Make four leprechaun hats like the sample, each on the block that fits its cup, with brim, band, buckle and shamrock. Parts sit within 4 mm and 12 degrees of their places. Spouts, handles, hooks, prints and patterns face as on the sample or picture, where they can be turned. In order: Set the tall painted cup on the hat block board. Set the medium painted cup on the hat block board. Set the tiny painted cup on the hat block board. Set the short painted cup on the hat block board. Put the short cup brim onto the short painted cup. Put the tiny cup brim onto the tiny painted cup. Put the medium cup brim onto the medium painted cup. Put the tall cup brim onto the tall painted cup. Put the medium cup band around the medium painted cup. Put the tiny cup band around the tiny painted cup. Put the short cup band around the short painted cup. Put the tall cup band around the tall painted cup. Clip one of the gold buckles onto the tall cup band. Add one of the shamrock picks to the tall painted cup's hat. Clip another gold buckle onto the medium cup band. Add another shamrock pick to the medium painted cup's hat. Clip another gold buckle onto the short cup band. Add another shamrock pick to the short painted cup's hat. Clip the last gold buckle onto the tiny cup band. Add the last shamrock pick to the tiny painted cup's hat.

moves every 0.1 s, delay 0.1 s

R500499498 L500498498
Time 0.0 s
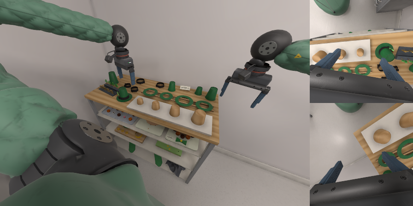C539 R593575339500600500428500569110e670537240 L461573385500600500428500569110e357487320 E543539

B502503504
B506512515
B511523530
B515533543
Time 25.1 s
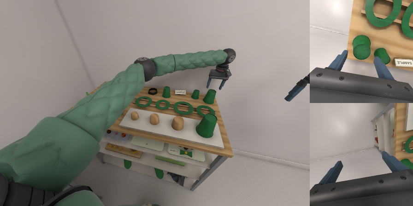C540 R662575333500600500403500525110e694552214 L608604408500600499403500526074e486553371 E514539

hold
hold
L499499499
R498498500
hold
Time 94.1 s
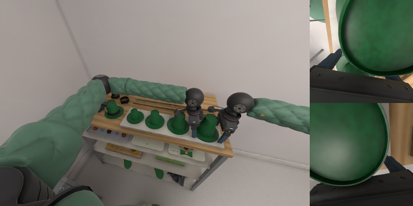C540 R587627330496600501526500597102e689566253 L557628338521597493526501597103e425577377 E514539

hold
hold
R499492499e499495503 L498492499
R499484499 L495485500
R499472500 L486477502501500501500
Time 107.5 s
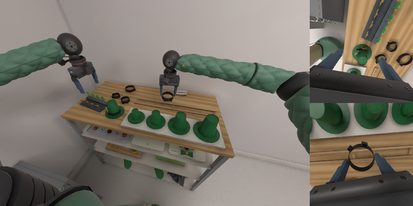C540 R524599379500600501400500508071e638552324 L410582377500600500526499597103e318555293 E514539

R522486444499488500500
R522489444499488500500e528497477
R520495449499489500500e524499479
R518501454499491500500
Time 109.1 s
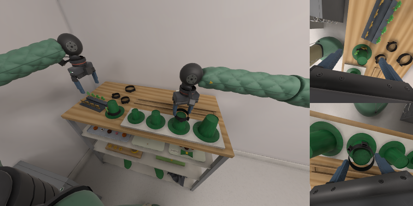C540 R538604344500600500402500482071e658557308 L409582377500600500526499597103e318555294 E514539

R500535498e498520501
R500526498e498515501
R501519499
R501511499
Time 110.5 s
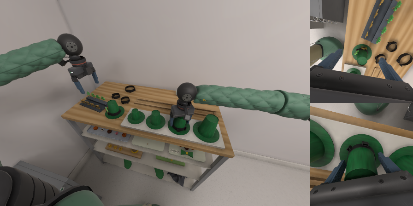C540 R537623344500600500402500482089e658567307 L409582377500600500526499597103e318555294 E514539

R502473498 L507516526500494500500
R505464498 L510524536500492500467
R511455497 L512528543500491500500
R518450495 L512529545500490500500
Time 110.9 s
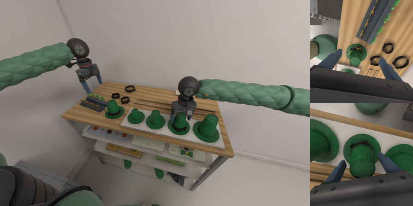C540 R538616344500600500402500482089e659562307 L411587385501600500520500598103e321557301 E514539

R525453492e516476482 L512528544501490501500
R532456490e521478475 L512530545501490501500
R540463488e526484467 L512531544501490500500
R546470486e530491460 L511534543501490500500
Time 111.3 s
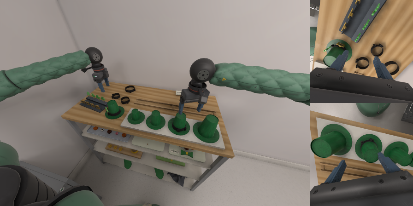C540 R548595341500600500402500482089e666551298 L417602406500600500504500600070e329560315 E514539

R550476486e530494456 L510535538501492500500e522512531
R553481485e530498452 L508537531500493500500e521510528
R555486485e529503449 L505530519
R556490484e527506447 L502520509501498500500
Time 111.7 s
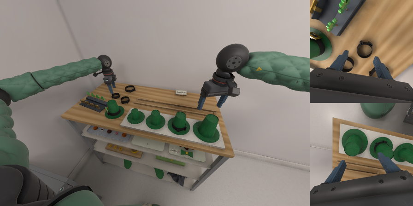C540 R568584335500600500402500482089e679547279 L420617422500600499492501600070e337564326 E514539

R556494484e524505446 L500509502
R555497484
R556499485
R557499485
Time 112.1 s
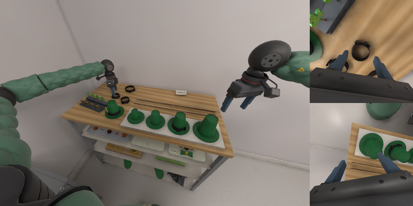C540 R590581329500600500402500482089e689549255 L421623425500600500490500600070e338566328 E514539

R557499485 L501498499
R556499485e509504449
R556499485
R555499485
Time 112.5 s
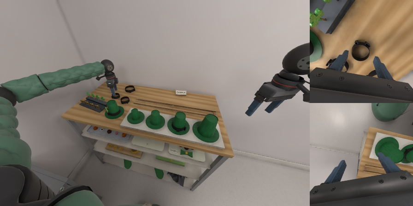C540 R611582324500600500402500482089e695552230 L420623425500600500490500600070e338566328 E514539

R553500485
R549499486
R537498490
R523499494
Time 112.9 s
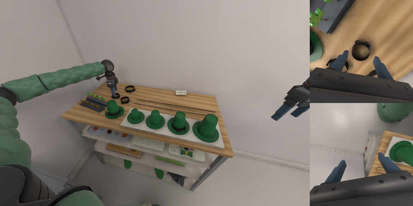C540 R636582318500600500402500482089e696554210 L420623425500600500490500600070e338566329 E514539

R511499497
hold
hold
R499499499
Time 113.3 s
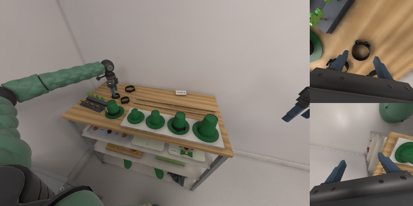C540 R642582316500600500402500482089e696555205 L420623425500600500490500600070e338566329 E514539

hold
L499498499
R499500499 L498498499
hold
R499499499
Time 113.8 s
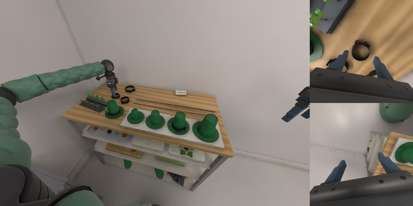C540 R642582316500600500402500482089e696555205 L420623425500600500490500600070e338566329 E514539

hold
hold
L501506498
L501513497500500501500
L501514497
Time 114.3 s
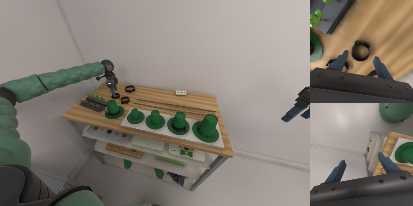C540 R642582316500600500402500482089e696555206 L420624425500600500490500600070e338566329 E514539

L500510498
L500505499
hold
hold
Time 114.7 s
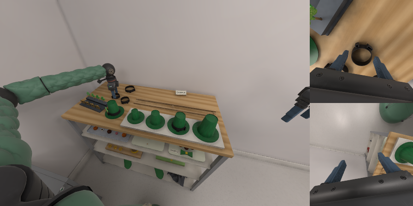C540 R642582316500600500402500482089e696555205 L420629424499600500490500600070e338568329 E514539

L500498499500500500497
hold
L500499499500500500497
hold
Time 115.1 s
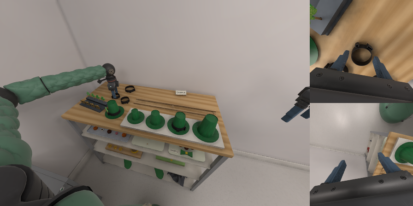C540 R642582316500600500402500482089e696555205 L420629425499600500490500600067e338568329 E514539

L500498499501500500497
hold
L499498499500500500497
hold
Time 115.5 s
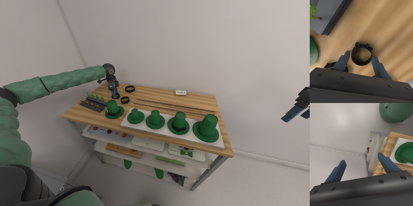C540 R642582316500600500402500482089e696555206 L421629425499600500490500600058e338568329 E514539

L500499500500500500497
hold
L500499499
L500499499500500500497
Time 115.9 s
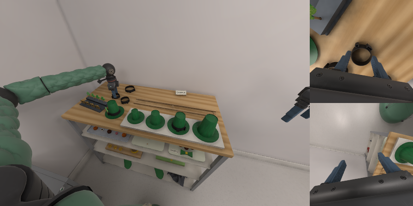C540 R642582316500600500402500482089e696555206 L421629425499600500490500600056e338568329 E514539

hold
hold
hold
L499499499500500500497
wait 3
L499493499
L500485498
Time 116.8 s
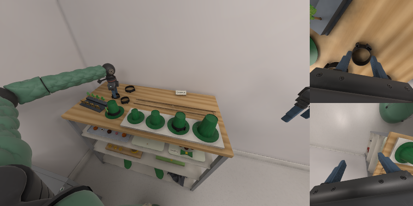C540 R642582316500600500402500482089e696555206 L420629425499600500490500600053e338568329 E514539

L502472496500498500500
L505463493500495500500
L511458486500489500500
L516460478500485500500
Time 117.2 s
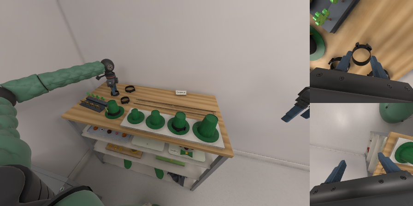C540 R642582316500600500402500482089e696555205 L421620423499600500487500599053e337566328 E514539

L519468474500482500500
L521478473500480500500
L521487473500480500500e504496505
L522492472500480500500e504496505
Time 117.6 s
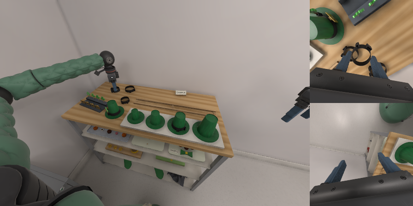C540 R642582316500600500402500482089e696555206 L429607414499600500463499593053e337563328 E514539

L521494472499480499500
L522494472499480499500
L521494472500479500500
L522494472500479500500
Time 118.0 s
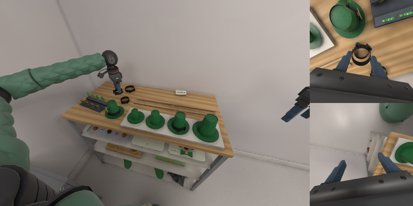C540 R642582317500600500402500482089e695555206 L436604404499600500441500581053e337562328 E514539

L521494472500480500500
L520495473499480500500
L521495472499479500500
L521495472500479499500
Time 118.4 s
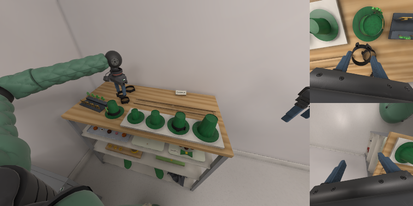C540 R642582317500600500402500482089e695555206 L447602392499600500418499557053e338562330 E514539

L521496472500480499500e506498508
L521496472500480500500
L522497472500480500500
L521498473499480500500
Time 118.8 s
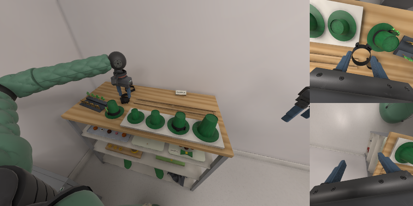C540 R642582317500600500402500482089e696555206 L456600380499600499405499530053e340561332 E514539

L521500472499480499500
L520501472500480499500
L519505474500481500500
L517508476499482500500
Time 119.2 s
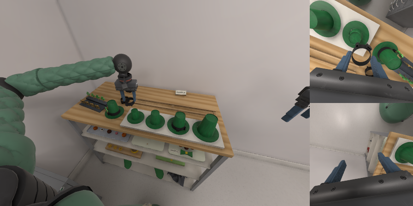C540 R642582317500600500402500482089e695555206 L463600370500600499400500505053e344561336 E514539

L513511483499487500500
L506512490500493499500e504503504
L502507495
R498498499
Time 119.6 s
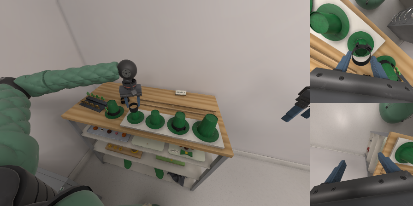C540 R642582317500600500402500482089e695555206 L470605362500600498402499483053e347563340 E514539

L499499499500500500500
hold
L499501500
L499507500500499500500
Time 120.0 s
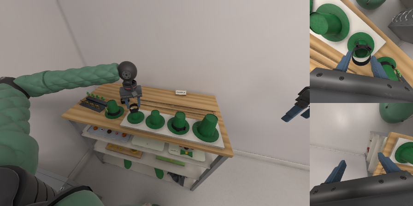C540 R642582317500600500402500482089e695555206 L470606361500600499402500482053e347563340 E514539

L499515499
L499526499501499500500
L499532499
L498530499
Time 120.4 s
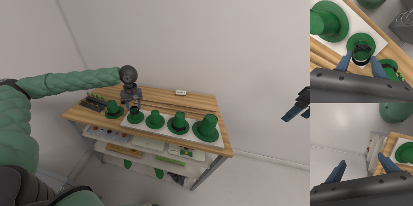C540 R642582317500600500402500482089e695555206 L470612362500600499402500481053e347565339 E514539

L499521500
L499513500
L499508499500500499508
hold
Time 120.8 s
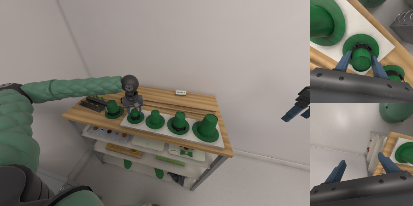C540 R642582317500600500402500482089e695555206 L470622362500600499402499481055e347570339 E514539

L499501499500500500513
hold
hold
hold
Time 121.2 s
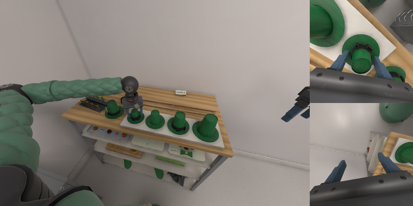C540 R642582317500600500402500482089e695555206 L470623362500600499402500481069e346570339 E514539

hold
L499493499
L498486500
L497477502e501491502
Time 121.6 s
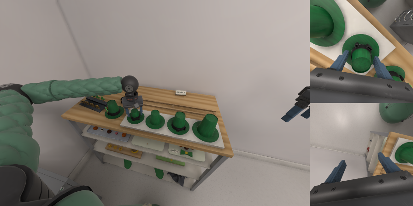C540 R642582317500600500402500482089e695555206 L470622361500600499402500481069e346570339 E514539

L496470505500500500511e500488502
L491466513e498485500
L485468523500501500500
L480476533500502500500
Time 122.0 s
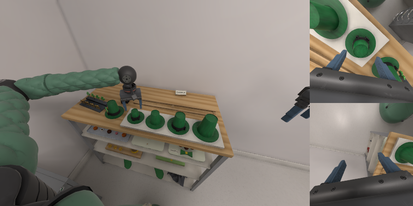C540 R642582317500600500402500482089e695554206 L468610366500600499402500481080e345564338 E514539

L476485539500502500500
L474495543500502500500
L472501545501502500500
L472506545501502500500
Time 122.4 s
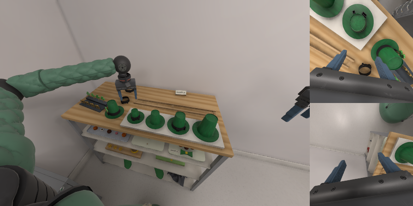C540 R642582317500600500402500482089e695555206 L460605380500600499401500484080e343562335 E514539

L472510545501502500500
L474515543501503500500e501503501
L475520542
L478525535501502500500
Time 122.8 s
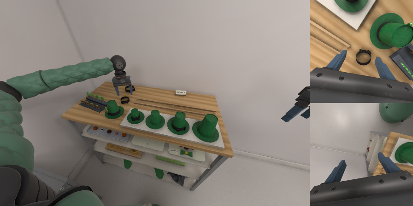C540 R642582317500600500402500482089e695555206 L448611401500600499401500488080e341564333 E514539

L484529526
L490525516
L496518506
L498508501
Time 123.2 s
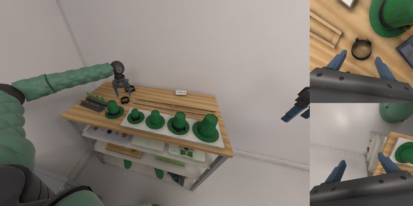C540 R642582316500600500402500482089e696555205 L442622411501600500401500489080e342567333 E514539

L499502499
hold
hold
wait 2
L500499499
